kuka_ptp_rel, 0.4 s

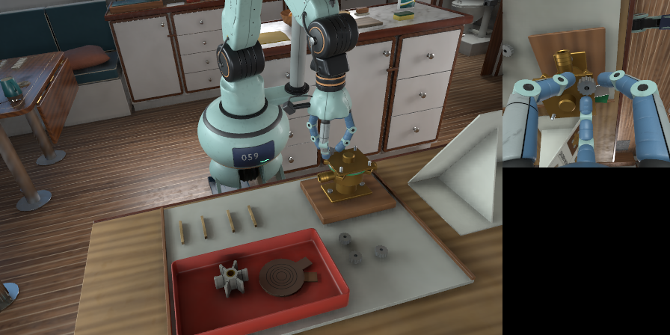R joints -13 10 109 -2 52 -130, 410 102 141, 0 1 -100, -81 58 1, 33, tips 0 -24 147, 21 13 146, -21 12 147. Torso joints 248. Base. Camera 1074 -208 593, -81 15 -56, 24 97 -8

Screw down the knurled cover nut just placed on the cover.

PTP_REL {A1 -0.22, A2 0.42, A3 0.20, A4 -0.56, A5 -0.55, A6 -29.31}
